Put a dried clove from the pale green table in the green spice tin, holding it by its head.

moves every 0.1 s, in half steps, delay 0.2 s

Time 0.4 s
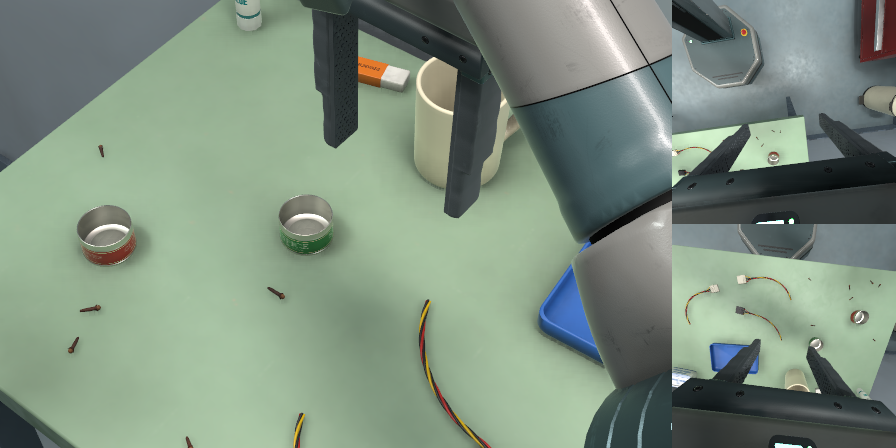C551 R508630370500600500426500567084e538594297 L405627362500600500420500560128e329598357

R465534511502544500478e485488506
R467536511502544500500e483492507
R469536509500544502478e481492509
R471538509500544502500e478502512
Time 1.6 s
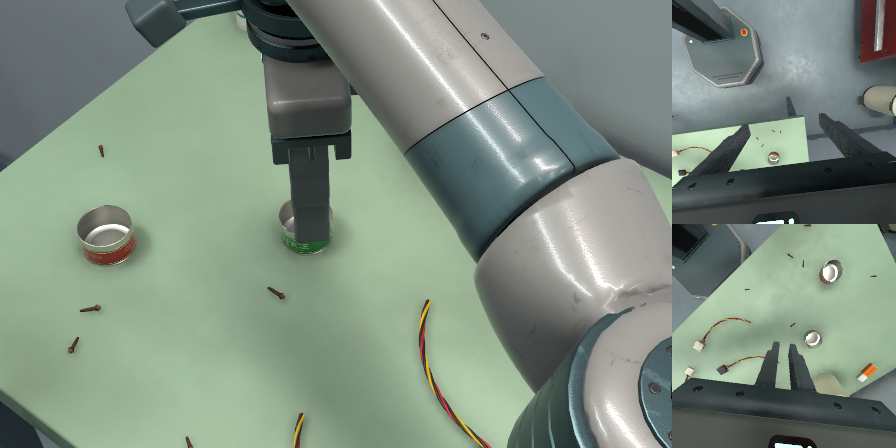C551 R493652376500600500497500600018e530598301 L405628362500600500420500560128e329598357

R483546505502544500500
R486548502502542500500
R486548502500542500500e481528505
R488548502500544500500e483522505
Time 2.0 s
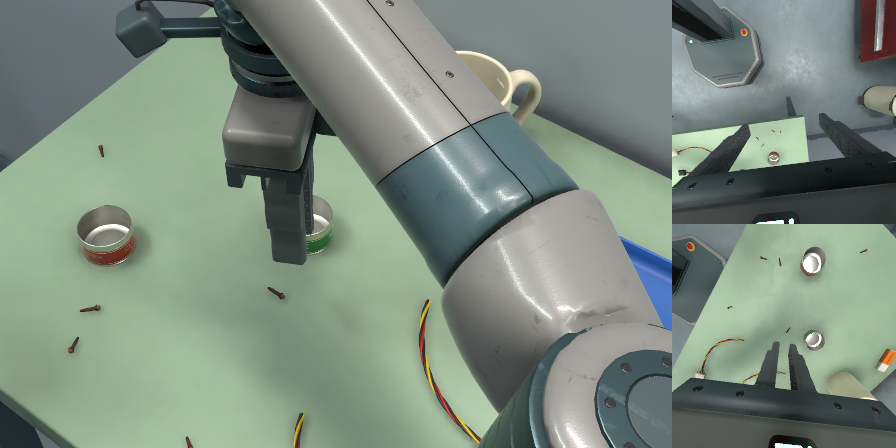C551 R489660378500600500523500597018e527604302 L405628362500600500420500560128e329598357

R488548502500544500500e481526505
R490544502502544500500e486528502
R492538501502542500500
R494530499502536500500
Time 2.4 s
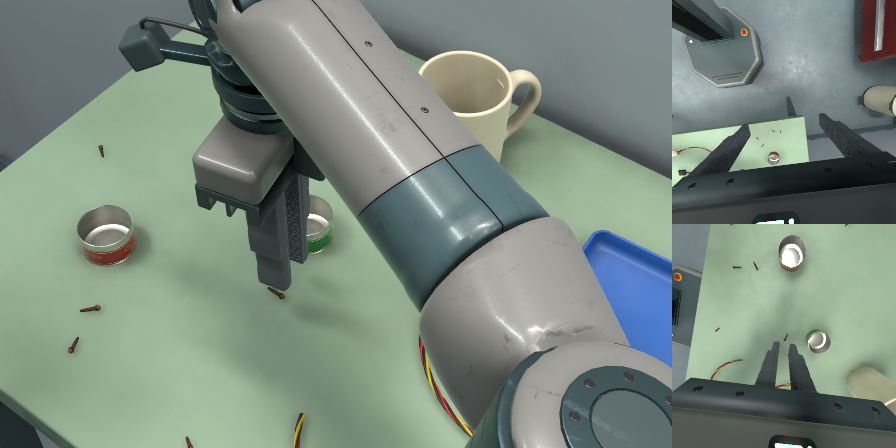C551 R487669378500600500548500588018e525608302 L405628362500600500420500560128e329598357

R496518499500524500500
R498510498
hold
hold
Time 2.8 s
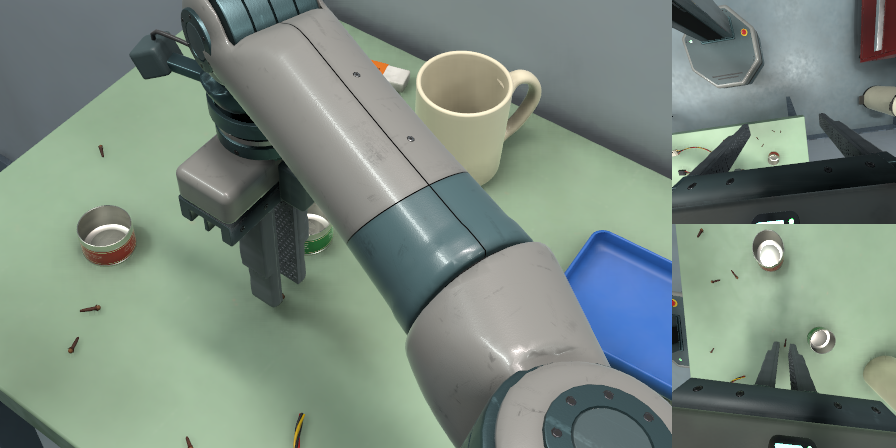C551 R487673379500600500562500578018e524611302 L405627362500600500420500560128e330598357

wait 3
R501496496
R501494494
hold
hold
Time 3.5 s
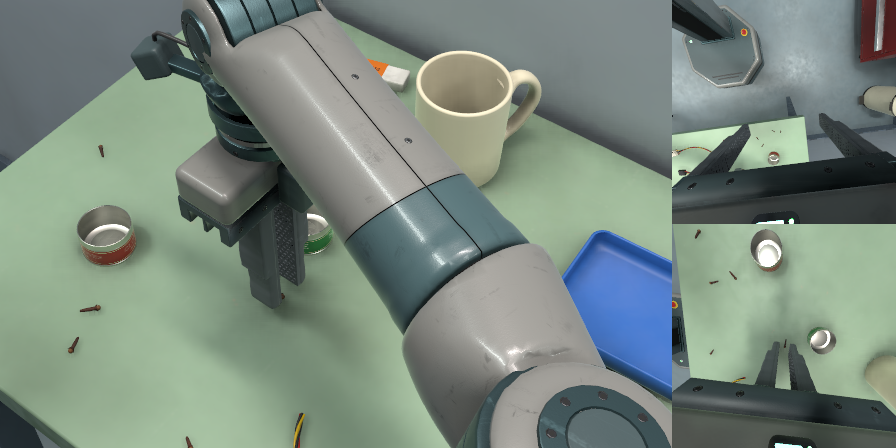C551 R487674379500600500562500578018e524611302 L405628362500600500420500560128e330598357

hold
R501498496500502502496
R501502496
R503508495502504502500
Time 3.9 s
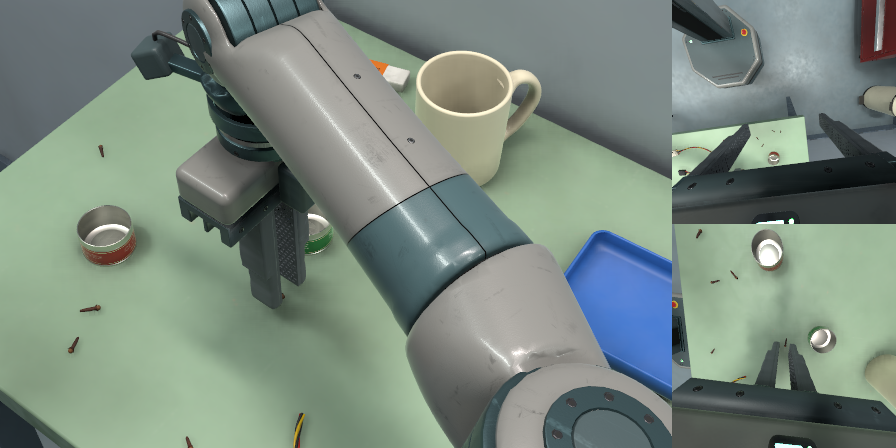C551 R487673378500600500562500578014e524611302 L405628362500600500420500560128e330598357

R503510495502504500500
R505510495500504500500
R505510495
R505510495500502500500
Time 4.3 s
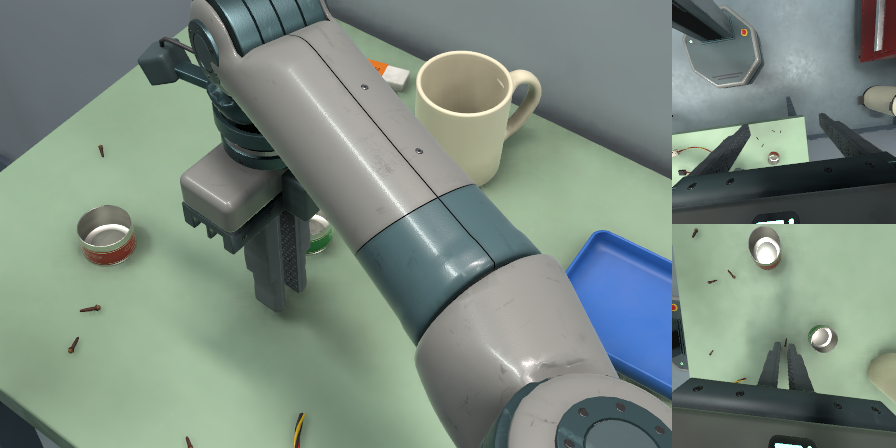C551 R487675378500600500564500577014e526613301 L405627362500600500420500560128e330598357

R505510495
R505508495
R505510495
R503510495
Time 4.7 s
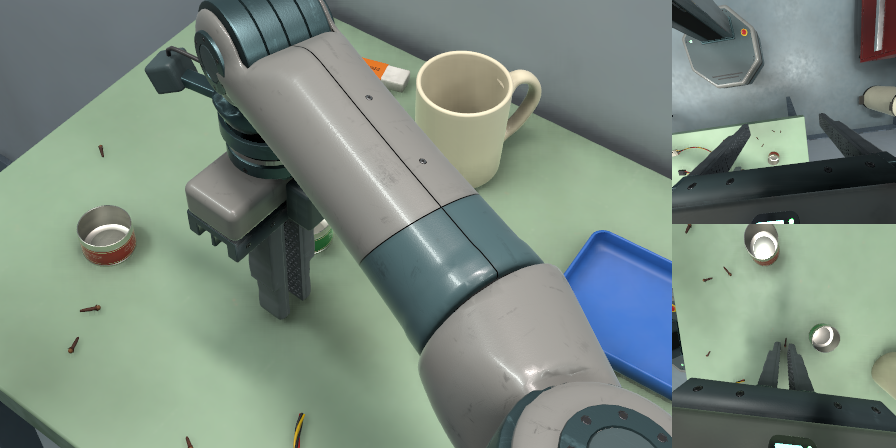C551 R488677378500600500565500576014e526614301 L405628362500600500420500560128e330598357

R503510495
R500498498
hold
hold
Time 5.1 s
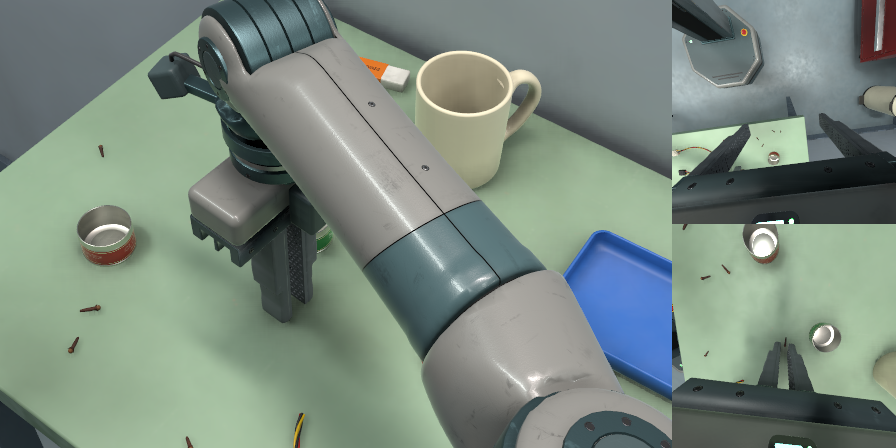C551 R488678378500600500565500576014e526615301 L405627362500600500420500560128e329598357

hold
hold
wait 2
R499498496500500500486
hold
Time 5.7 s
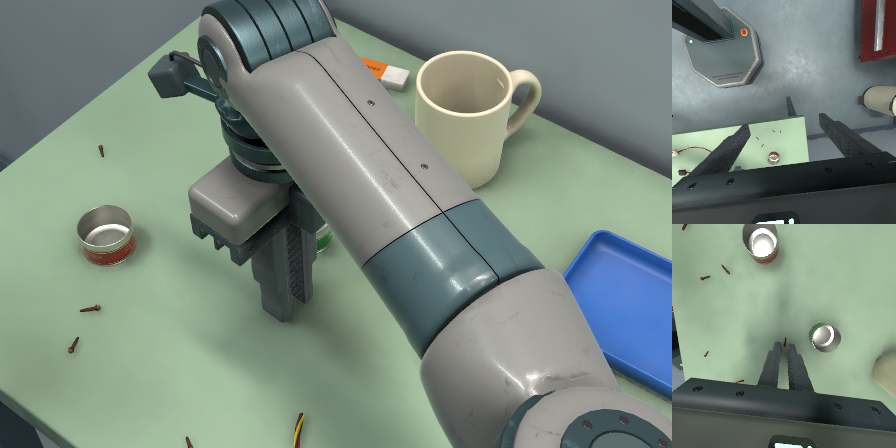C551 R488678378500600500565500576014e526615301 L405627362500600500420500560128e330598357

hold
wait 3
R502478500506510501509
R503458504510522502500
R508432525515532504500
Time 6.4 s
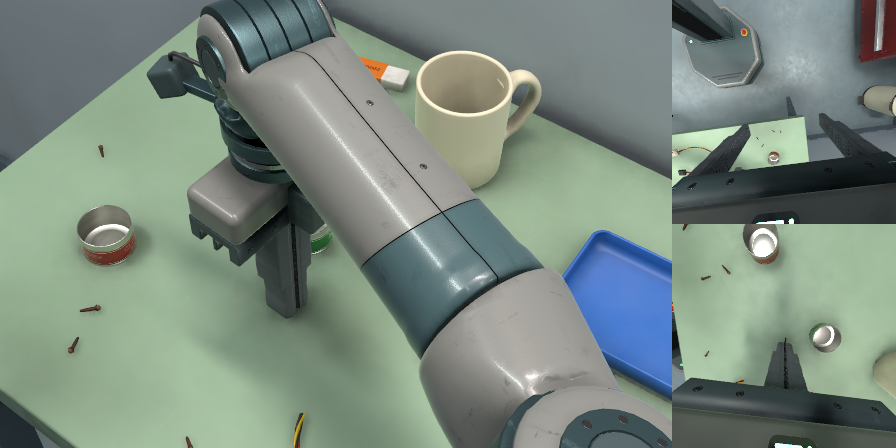C551 R488678378500600500565500576003e526614301 L405628362500600500420500560128e329598357

R510424549515536504500e476474512
R516442576517538503500e445486523
R520478588516536501500e429496523
R519510568514528500500e444512515
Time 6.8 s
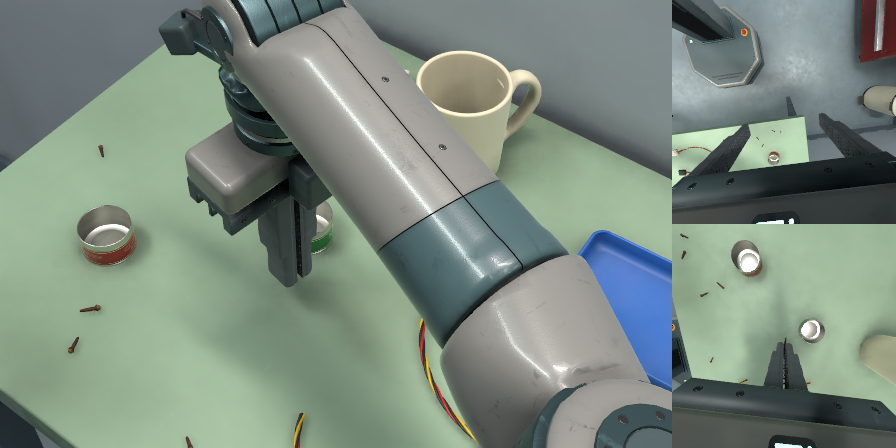C551 R490667384498600508578496562004e525610302 L405627362500600500420500560128e330598357

R512522539510516498500e463518508
R506518513
R502508502
hold
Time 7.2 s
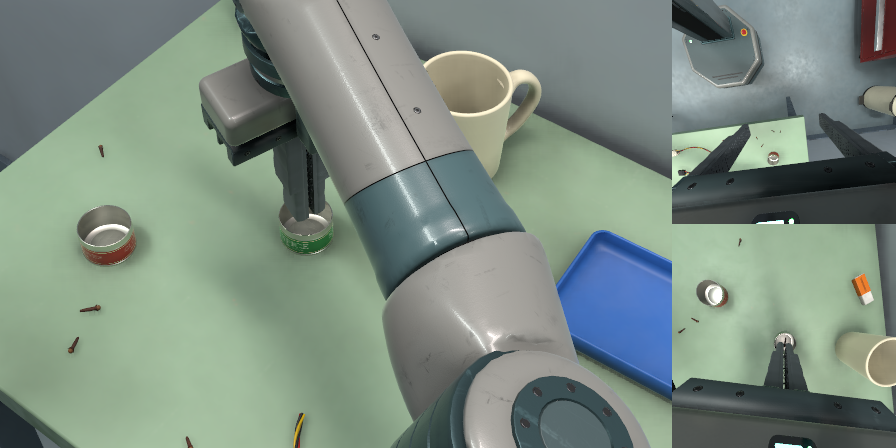C551 R492668395500599515587493549004e518613304 L405628362500600500420500560128e330598357

hold
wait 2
R497500496500502500500
R495504497
R496510499
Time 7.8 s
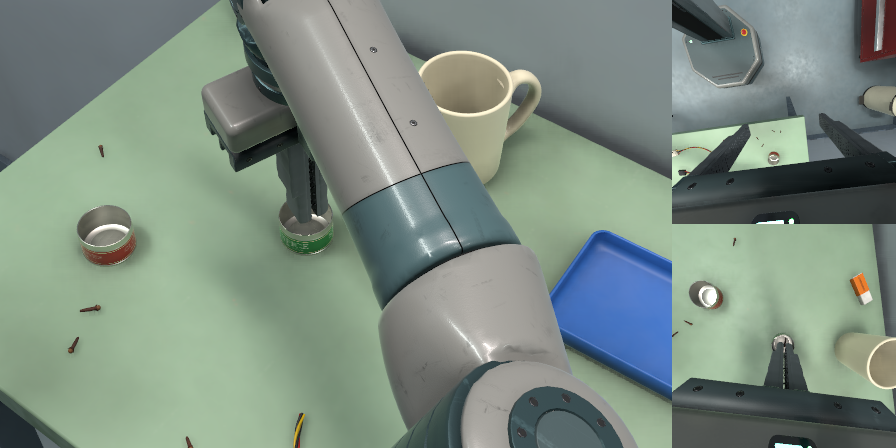C551 R492668395500599516587492549004e518613304 L405628362500600500420500560128e330598357

R498514498
R500520498
R502524498
R502524498
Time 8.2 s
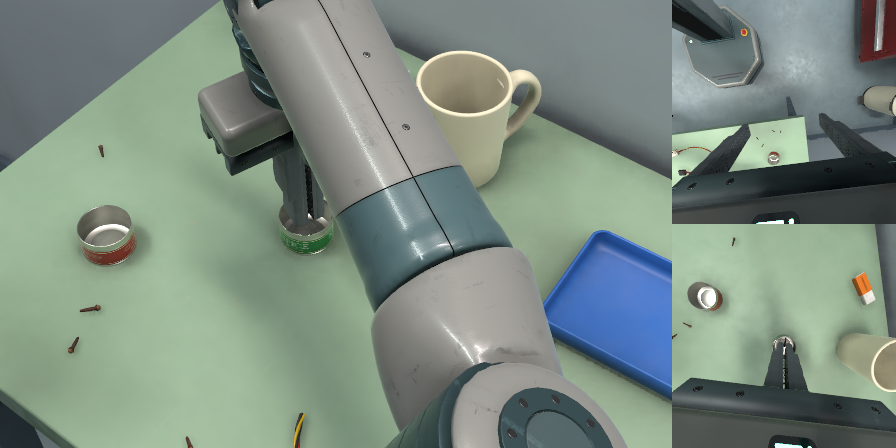C551 R491671395500599515587492548004e517614304 L405628362500600500420500560128e330598357

R502522498
R500516498
R500510498
hold
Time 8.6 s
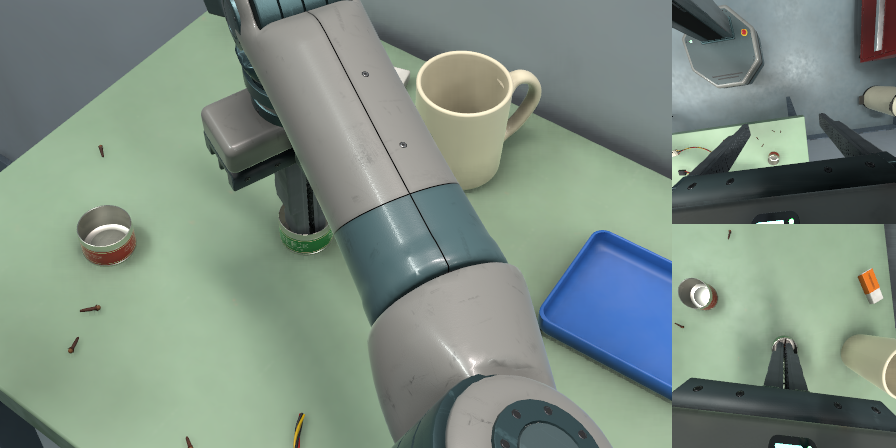C551 R492675396500599515587492548004e516617304 L405628362500600500420500560128e330598357

hold
hold
R501496496500500500510
R501496496500500500505
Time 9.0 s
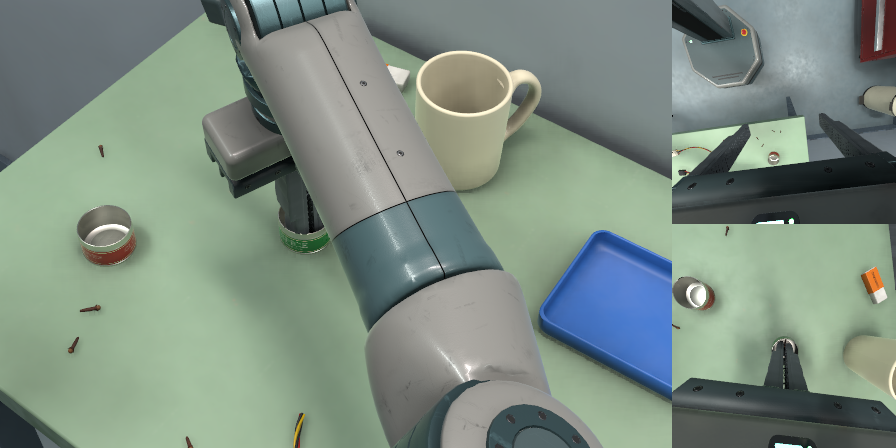C551 R491676396500599515587492548004e516617304 L405627362500600500420500560128e330598357

hold
R499488496
R499476496
R499456494
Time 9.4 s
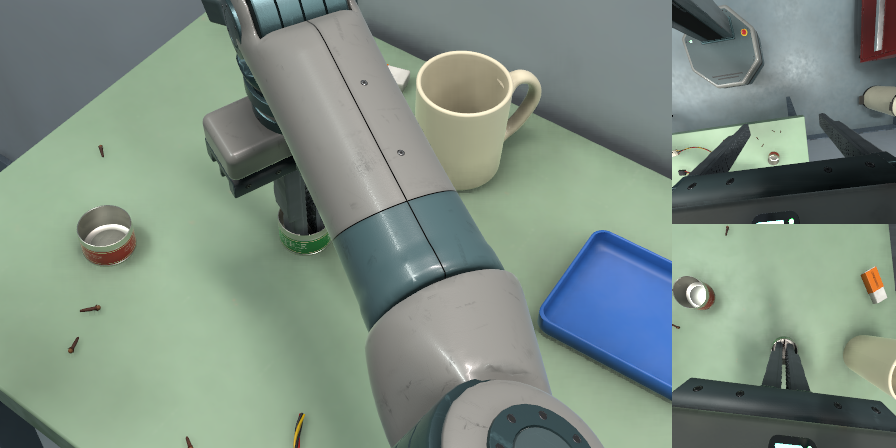C551 R492676396500599515587492548007e516617304 L405628362500600500420500560128e330598357

R501440494
R501422494
R501408496500500500515
R499404496
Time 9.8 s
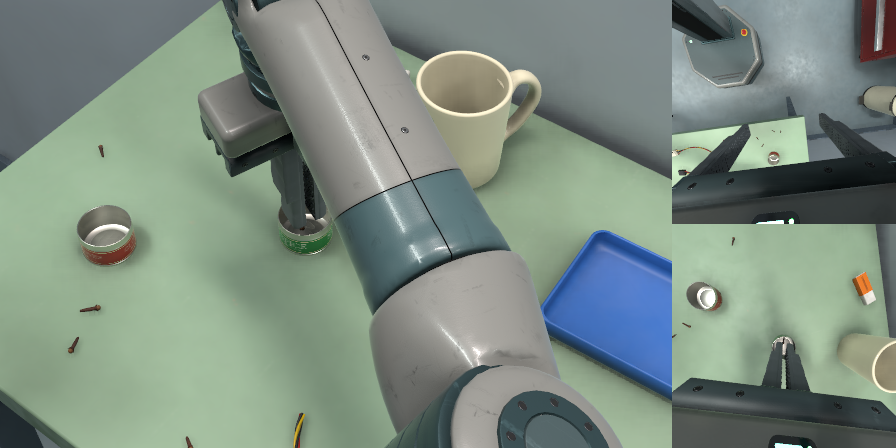C551 R492667395500599515587492548007e517613304 L405628362500600500420500560128e330598357

R499410496500500500519
R499428494
R499448496
R499470496
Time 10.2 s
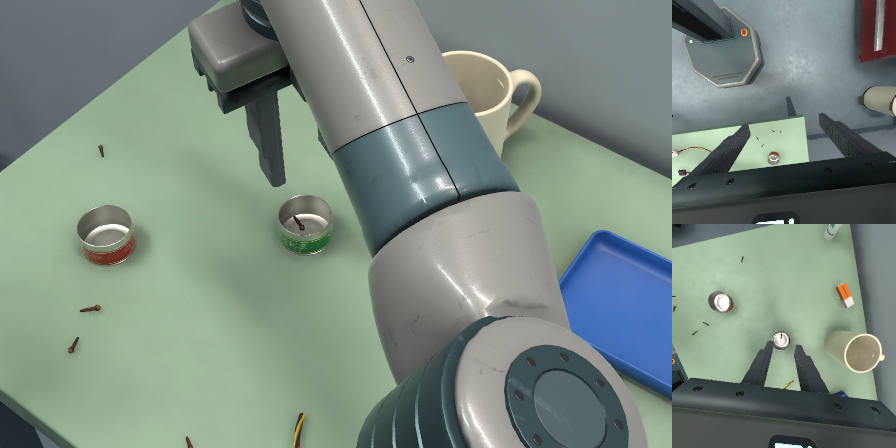C551 R492652395500599516587492548040e516604305 L405627362500600500420500560128e330598357

hold
hold
R501498496
hold
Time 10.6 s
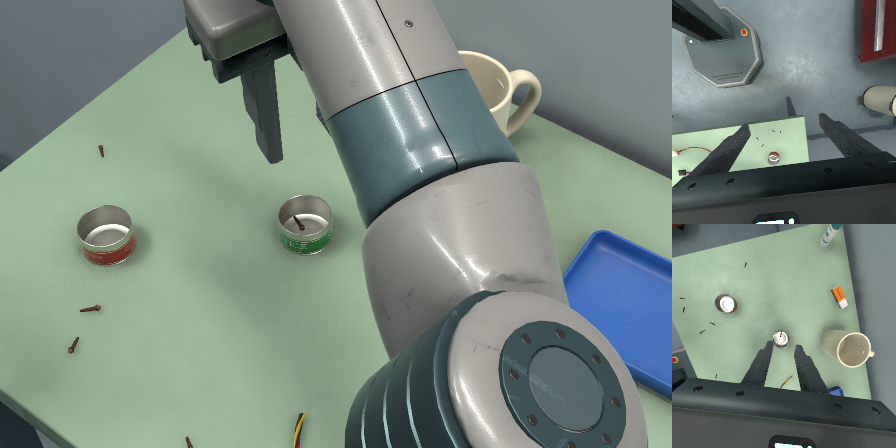C551 R491648395500599515587492548040e515601305 L405628362500600500420500560128e330598357

hold
hold
hold
hold
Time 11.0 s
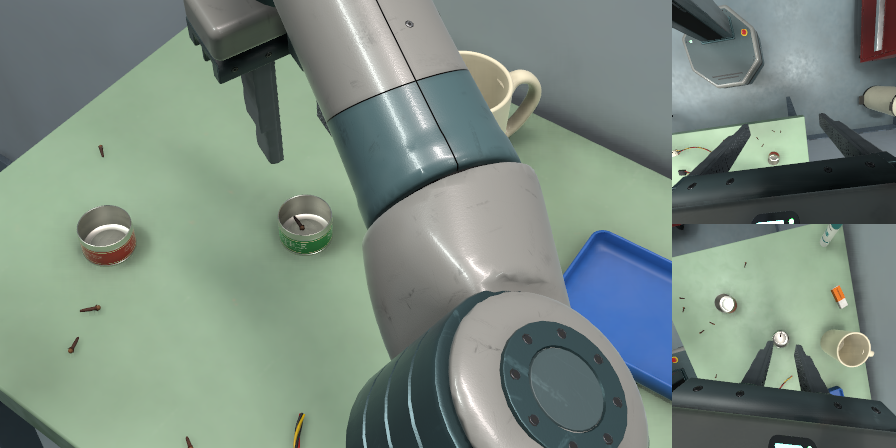C551 R492648395500599515587492548040e516601305 L405628362500600500420500560128e330598357

hold
hold
hold
hold
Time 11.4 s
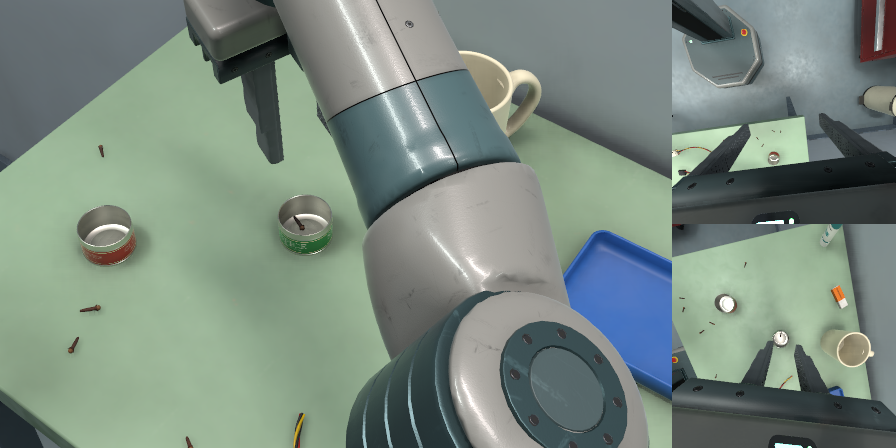C551 R492648395500599515587492548040e516601305 L405628362500600500420500560128e330598357

done
